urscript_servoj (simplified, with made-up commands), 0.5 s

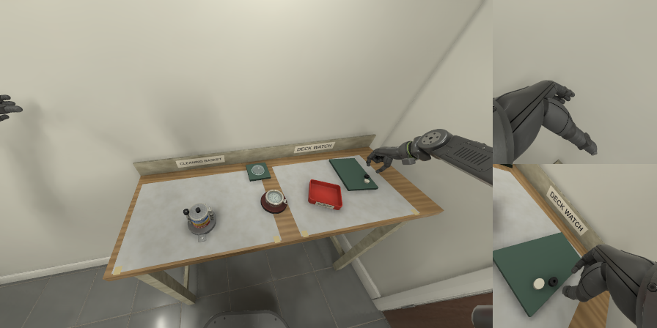R joints 95 66 -114 55 130 -46 -46, 581 -523 59, 0 0 -100, 94 34 0, 16, tips 12 19 105, 13 59 106, 5 37 62, -8 34 55, -18 33 50. L joints 143 105 -114 108 -102 42 -89, 500 501 366, 79 -58 -22, -58 -81 3, 81, tips 13 10 103, 18 -89 104, 3 -90 105, -11 -90 102, -24 -88 86. Torso joints 685. Base. Camera 135 -3 519, 72 -2 -69, -3 -100 0
right: servoj([1.6540, 1.1453, -1.9880, 0.9658, 2.2605, -0.8002, -0.8049])
right: rq_move(204)
right: set_thumb([0.012, 0.019, 0.105])
right: set_index([0.013, 0.059, 0.106])
right: set_middle([0.005, 0.037, 0.062])
right: set_ring([-0.008, 0.034, 0.055])
right: set_little([-0.018, 0.033, 0.050])
left: servoj([2.4916, 1.8381, -1.9842, 1.8777, -1.7878, 0.7292, -1.5518])
left: rq_move(0)
left: set_thumb([0.013, 0.010, 0.103])
left: set_index([0.018, -0.089, 0.104])
left: set_middle([0.003, -0.090, 0.105])
left: set_ring([-0.011, -0.090, 0.102])
left: set_little([-0.024, -0.088, 0.086])
set_torso([0.685])
set_base([0.000, 0.000, 0.0000])

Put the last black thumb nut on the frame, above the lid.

right: servoj([1.6037, 1.1823, -1.9936, 1.0689, 2.2378, -0.7047, -0.7740])
set_base([0.000, 0.000, 0.0002])
